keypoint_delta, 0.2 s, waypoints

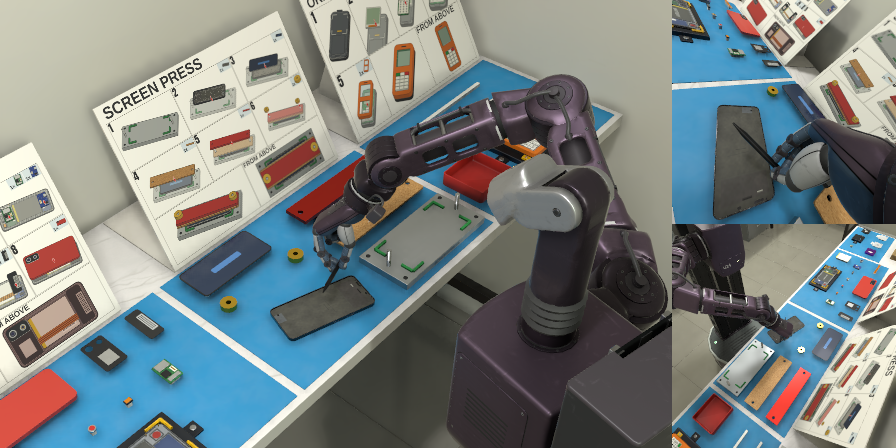R 4 1053 1100, 12 97 -19, -97 16 20, 2, tips 13 32 104, 21 47 105, 4 46 104, -8 34 49, -17 32 45. Base. Camera 1105, 0 66 75, 100 0 0

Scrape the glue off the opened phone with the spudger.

R515507502489487456497484448t502523490i497489495m500490495r500500500l501500500 B500500500
